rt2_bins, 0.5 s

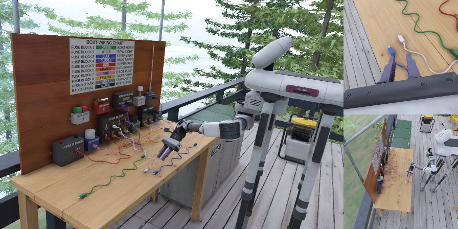R 578 339 70, 23 67 -70, 95 -33 0, 26. Base. Camera -51 1485 732, 44 -85 -30, -87 -49 11

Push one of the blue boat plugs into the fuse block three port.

0 121 137 123 128 128 142 195 128 128 128
